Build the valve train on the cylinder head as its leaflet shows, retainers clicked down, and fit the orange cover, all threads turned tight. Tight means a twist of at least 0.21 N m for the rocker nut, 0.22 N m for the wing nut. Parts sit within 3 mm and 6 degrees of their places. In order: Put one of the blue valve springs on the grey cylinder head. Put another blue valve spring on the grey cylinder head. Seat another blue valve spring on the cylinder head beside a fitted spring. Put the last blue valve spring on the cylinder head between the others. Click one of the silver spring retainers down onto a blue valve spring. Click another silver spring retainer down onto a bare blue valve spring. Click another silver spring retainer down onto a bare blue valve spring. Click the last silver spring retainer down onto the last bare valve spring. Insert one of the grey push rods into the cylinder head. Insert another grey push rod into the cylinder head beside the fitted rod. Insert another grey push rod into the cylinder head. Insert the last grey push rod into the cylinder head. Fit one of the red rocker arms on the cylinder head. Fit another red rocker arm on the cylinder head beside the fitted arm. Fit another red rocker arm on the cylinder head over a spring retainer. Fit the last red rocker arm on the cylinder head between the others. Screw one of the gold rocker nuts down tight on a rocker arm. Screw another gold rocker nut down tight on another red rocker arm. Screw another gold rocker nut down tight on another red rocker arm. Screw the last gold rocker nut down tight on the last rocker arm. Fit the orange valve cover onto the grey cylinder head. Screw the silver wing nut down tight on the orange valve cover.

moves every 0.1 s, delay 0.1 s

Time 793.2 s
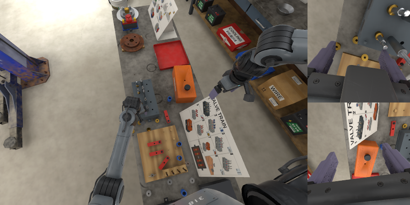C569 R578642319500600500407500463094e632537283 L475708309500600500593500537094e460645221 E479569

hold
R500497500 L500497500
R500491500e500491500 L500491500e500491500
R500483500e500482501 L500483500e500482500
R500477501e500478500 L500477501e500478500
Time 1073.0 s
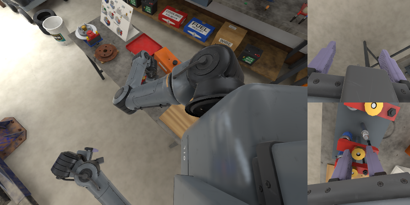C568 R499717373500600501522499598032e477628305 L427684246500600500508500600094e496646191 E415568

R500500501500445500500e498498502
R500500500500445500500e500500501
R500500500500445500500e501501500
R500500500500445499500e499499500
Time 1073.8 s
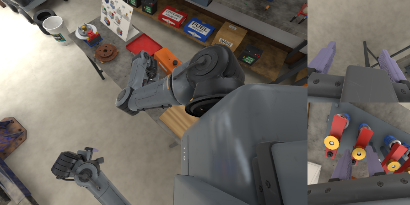C568 R499717373500600500400500508032e478629305 L427685246500600500508500600094e496646191 E415568

hold
hold
R500500500500500500468
hold
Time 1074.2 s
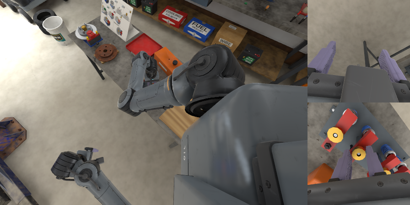C568 R499717373500600500401500486032e480630304 L427684246500600500508500600094e496646191 E415568

hold
hold
R501500500500502500500
R501500500500519500500e492492504
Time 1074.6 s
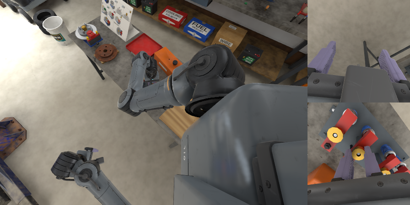C568 R498717373499600500401500486025e480631304 L427684246500600500508500600094e496646191 E415568

R501500500500541500500
R501500500500552500500
R500500500500553500500
R500500500500553500500
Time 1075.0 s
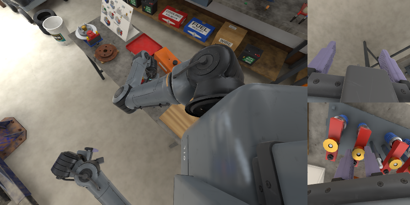C568 R499717373500600500407500537025e475625307 L427684246500600500508500600094e496646191 E415568

R500500500500554501500e487480514
R500500500500554501500
R500500501500553501500
R500500501500553501500
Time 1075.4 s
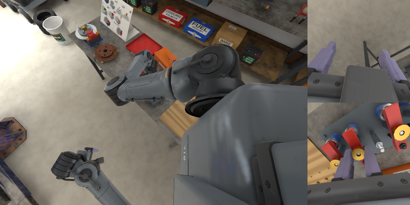C568 R499717373500600500465500594025e469617312 L427685246500600500508500600094e496646191 E415568

R500500501500554500500
R500500501500554500500
R500500501500554501500
R500500501500553501500e497485515
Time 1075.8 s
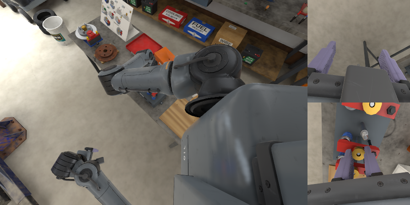C568 R499717373500600500546500589025e466609319 L427685246500600500508500600094e496646191 E415568

R500500502500553500500e499492509
R500500502500554500500e500496505
R500500502500554501500e500498503
R501500502500553501500e500500501
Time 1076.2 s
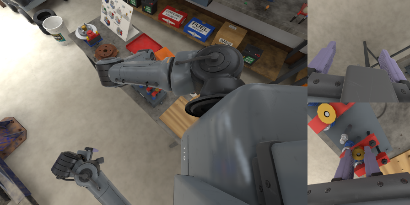C568 R498717373500600500597500526025e465604323 L427685246500600500508500600094e496646191 E415568

R501500502500553500500e501503498
R501500502500554500500e501502499
R501500502500554500500e500498502
R501500502500554500500e500498503
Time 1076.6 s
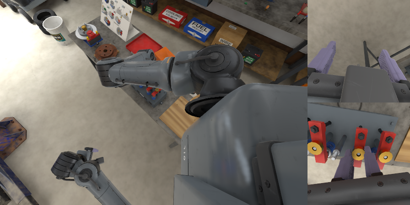C568 R498718373499600500584500446025e465604323 L427685246500600500508500600094e496646191 E415568

R502500502500552500500
R502500501500535500500
R502500501500513500500e500498503
hold
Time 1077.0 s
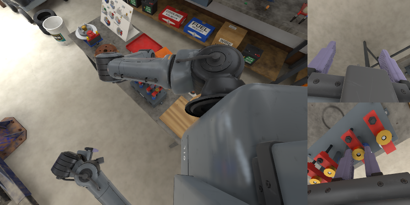C568 R498718373499600500528500404025e465600327 L427685246500600500508500600094e496646191 E415568

hold
R502500501500500500510
R502500501500500500507
hold
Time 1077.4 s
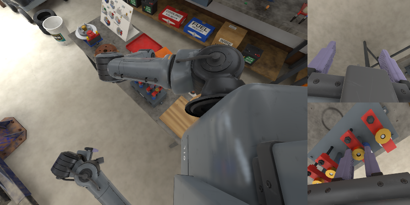C568 R498717373499600500526500403025e465601326 L427684246500600500508500600094e496646191 E415568

hold
hold
hold
R499500500500497500500
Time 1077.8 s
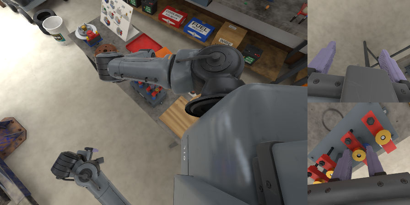C568 R499717373499600500526500403032e465601327 L427684246500600500508500600094e496646191 E415568

R500499500500480500500
R501498500500458500500
R500499500501447500500
R500500500501445500500
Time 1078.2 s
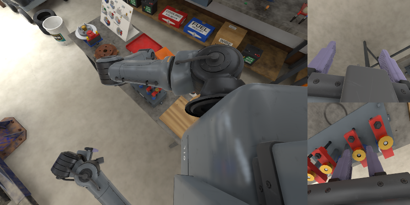C568 R499717373499600500556500417032e465604323 L427684246500600500508500600094e496646191 E415568

R500501500500445499500
R500500501500445499500
R500500500500445500500
R500500500500445501500
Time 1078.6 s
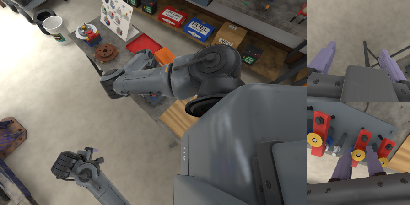C568 R499717374500600500599500488032e468613315 L427684246500600500508500600094e496646191 E415568

R500501500500445500500
R500500500500445500500
R500500500500445500500
R500500500501445500500
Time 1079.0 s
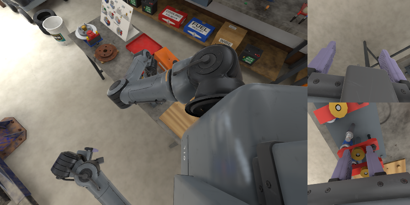C568 R499717373500600500574500567032e473622309 L427684246500600500508500600094e496646191 E415568

R500501500500445500500
R500501500500445500500e510510495
R500500501500445500500e502502499
R499499500500445500500e500500500
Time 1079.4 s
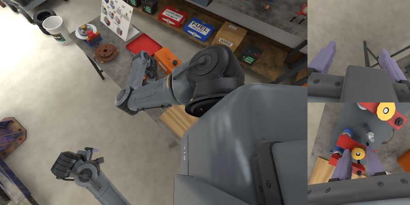C568 R499717374500600500498500600032e478629305 L427684246500600500508500600094e496646191 E415568

R500500500500445500500e502502500
R501500500500445500500e500500501
R500500500500445500500e498498502
R500500500500445500500e499499501
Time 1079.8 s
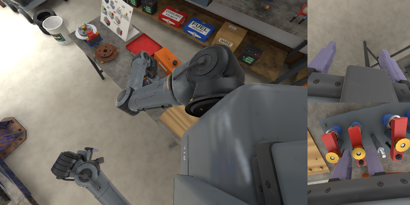C568 R499717373500600500423500564032e478629305 L427685246500600500508500600094e496646191 E415568

R500501500500444500500e502502499
R500502500500446500500e505505497
R500501500500464500500
hold
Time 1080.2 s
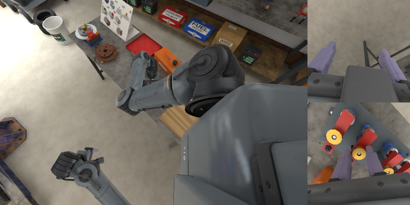C568 R499717374499600500401499485032e479630305 L427685246500600500508500600094e496646191 E415568

R500500500500498500500
hold
R500500500500500500468
hold
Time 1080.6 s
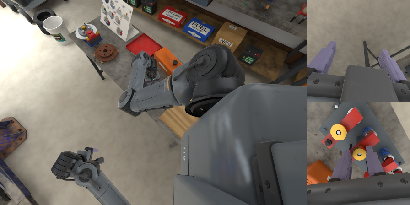C568 R499718373499600500404499473032e480631304 L427685246500600500508500600094e496646191 E415568

hold
hold
R501500500500502499500
R501500500500520499500e492492503
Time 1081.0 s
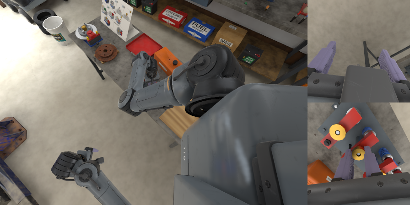C568 R499718373499600500404499473025e480631304 L427685246500600500508500600094e496646191 E415568

R501500501500542500500
R501500501500553500500
R501500501500555500500
R501500501500555500500e485481513
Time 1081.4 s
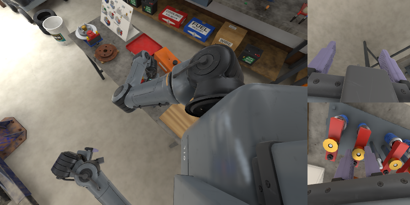C568 R499718373500600500407500536025e475626307 L427685246500600500508500600094e496646191 E415568

R501500501500555500500
R501500501500555500500
R501500501500555501500
R501500501500555501500e491478518
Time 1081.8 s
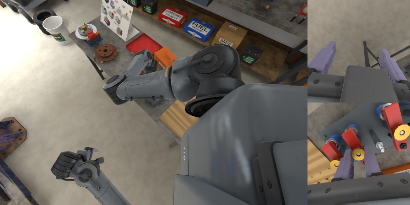C568 R499717373500600500466500594025e470617312 L427684246500600500508500600094e496646191 E415568

R501500501500555500500
R501500502500555500500
R501500502500555500500
R501500502500555500500e497487513
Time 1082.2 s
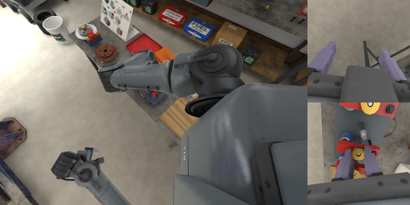C568 R499718373500600500549500587025e466608320 L427685246500600500508500600094e496646191 E415568

R501500502500555500500e499496505
R501500502500555500500e500500501
R501500502500556500500e501500501
R501500502500556500500e501500501
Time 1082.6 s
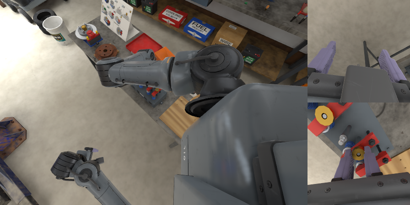C568 R498717373500600500598500520025e465604323 L427684246500600500508500600094e496646191 E415568

R502500502500555500500e501501501
R502500502500555500500e501501501
R502500502500555500500e500500501
R502500502500555500500e500500501
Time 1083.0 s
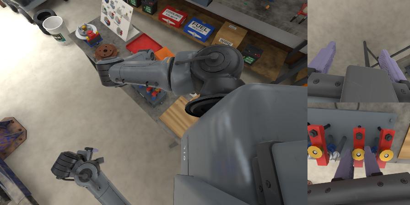C568 R498718373499600500579500439025e465604323 L427684246500600500508500600094e496646191 E415568

R502500502500554500500e500497504
R502500502500536500500
R503500502500514500500
hold
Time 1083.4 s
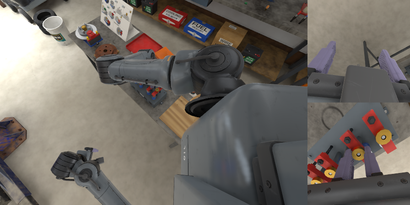C568 R498718373499600500527500404025e465602325 L427684246500600500508500600094e496646191 E415568

hold
R501500500500500500500
hold
hold
hold
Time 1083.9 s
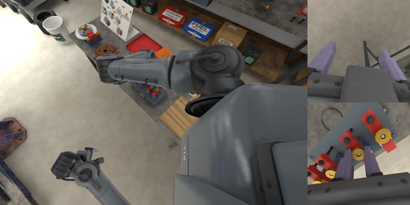C568 R498718373499600500525500403025e465602325 L427684246500600500508500600094e496646191 E415568

R500500500500500500500
hold
hold
hold
R500500500500500500510
R500500500500500500507
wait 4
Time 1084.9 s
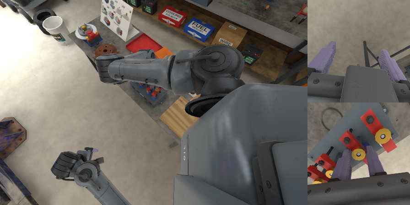C568 R498718373499600500525500403032e465602325 L427684246500600500508500600094e496646191 E415568

R500500500500496500500
R502499501501477499500
R503498501501456499500
R502499500500446499500
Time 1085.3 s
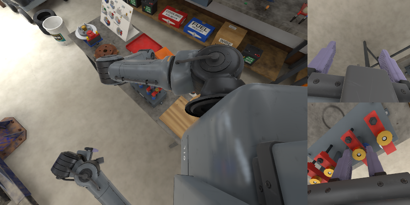C568 R498717373499600500540501408032e465604324 L427684246500600500508500600094e496646191 E415568

R500500501500445500500
R500501500500445500500
R501500500500445500500
R500500500500445500500
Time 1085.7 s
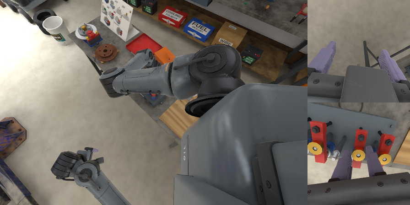C568 R499717374500600500595500469032e467613316 L427684246500600500508500600094e496646191 E415568

R500500500500445500500
R500501500500445500500
R500501500501445500500
R500500500500445500500
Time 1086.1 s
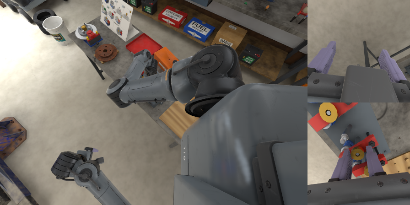C568 R499717374500600500586500551032e472621310 L427684246500600500508500600094e496646191 E415568

R501500500500445500500
R500500501500445500500e512513493
R500500500500445500500e507508496
R500500500500445500500e502502499
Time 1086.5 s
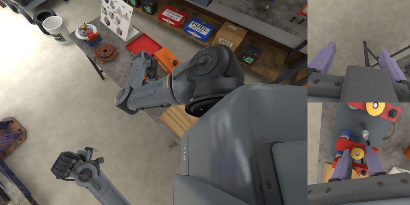C568 R499717374500600500517500599032e478629305 L427684246500600500508500600094e496646191 E415568

R500500500500445500500e498498501
R499500500500445500500e498498501
R500500500500445500500e501501500
R501500500500445500500e502502500
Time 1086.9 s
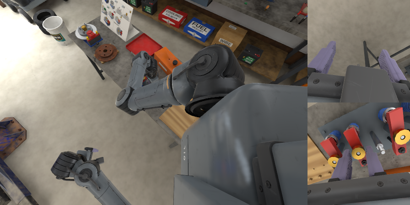C568 R499717374500600500437500578032e478629305 L427684246500600500508500600094e496646191 E415568

R500500500500445500500e500500500
R500501500500445500500e503503499
R500502500500447500500e502502499
R501502500500466500500
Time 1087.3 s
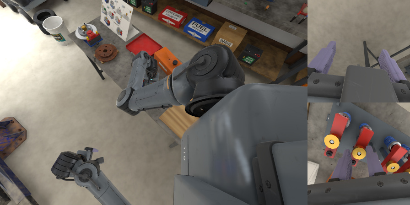C568 R499717374499600500400499504032e479630305 L427684246500600500508500600094e496646191 E415568

R500500501500488500500
hold
R500500500
R500500500501500500468
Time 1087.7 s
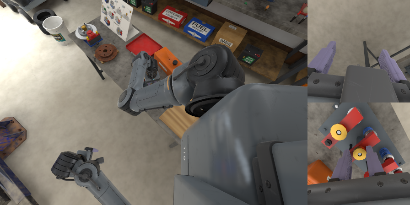C568 R499718374499600500404499473032e480630305 L427684246500600500508500600094e496646191 E415568

hold
hold
hold
hold
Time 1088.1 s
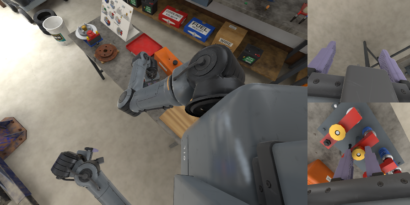C568 R499718374499600501404499473027e480630304 L427684246500600500508500600094e496646191 E415568

hold
R502500500500503499500
R502500501499523499500
R502500501499545500500e486485510
R502500501500555500500
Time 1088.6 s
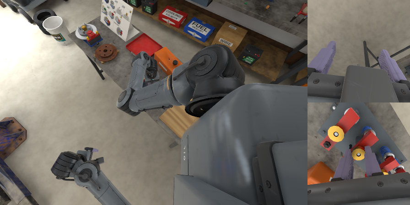C568 R499718373499600500401499487027e479629305 L427684246500600500508500600094e496646191 E415568

R502500501500557500500
R502500501500557500500
R502500501500557500500e486479515
R502500501500557500500
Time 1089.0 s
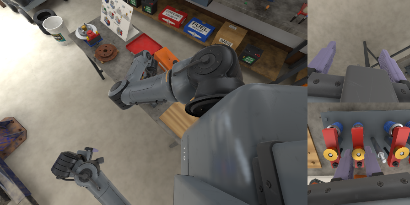C568 R499718373499600500425499567027e472621310 L427684246500600500508500600094e496646191 E415568

R501500501500556500500
R501500501500556500500
R501500502499557500500
R501500502499557500500
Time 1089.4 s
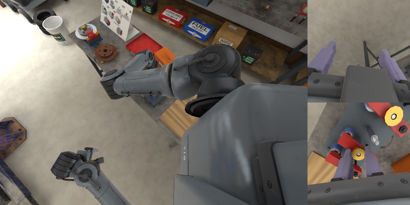C568 R499718373500600501503499600026e467612317 L427684246500600500508500600094e496646191 E415568

R501499502500556500500
R501499502501556500500e497486512
R501499503501557500500e499495504
R502499503501557500500e500500500
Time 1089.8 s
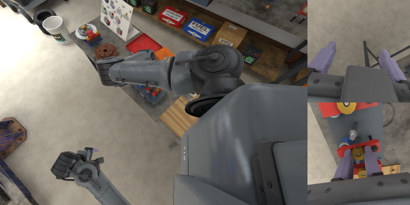C568 R499718373499600500579501561026e465604324 L427684246500600500508500600094e496646191 E415568

R502499503500556500500e501501499
R502499502500556500500e501501500
R502499502500555500500e500500500
R502499502500548500500e500501499
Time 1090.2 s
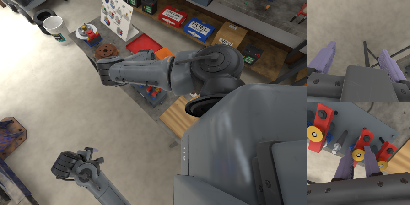C568 R498718373499600500598501479025e465604324 L427684246500600500508500600094e496646191 E415568

R502499502500539500500e501504497
R502499502500535500500e500501500
R502499502500533500500e500501500
R502499502500522499500
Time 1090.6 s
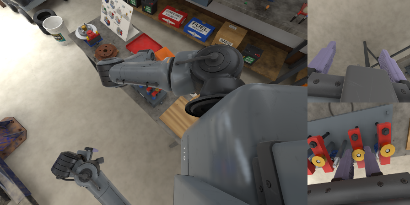C568 R498718373499600500566501425025e465604324 L427684246500600500508500600094e496646191 E415568

hold
R501499501500502500500
hold
R501499501500501500510
